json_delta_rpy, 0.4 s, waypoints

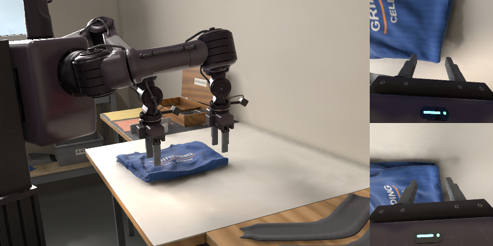R 542 -200 900, 5 12 -99, -37 -92 -12, 61. L 321 -111 901, 5 11 -99, -37 -92 -12, 60. Base. Camera -507 -1123 1307, 68 70 -22, 70 -71 -8

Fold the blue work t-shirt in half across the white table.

{"right": {"position": {"x": -4.5, "y": -21.3, "z": 76.1}, "rotation": {"roll": 1.1, "pitch": -0.6, "yaw": 0.0}}, "left": {"position": {"x": 57.3, "y": 103.0, "z": 96.0}, "rotation": {"roll": 4.1, "pitch": -1.5, "yaw": -0.3}}}
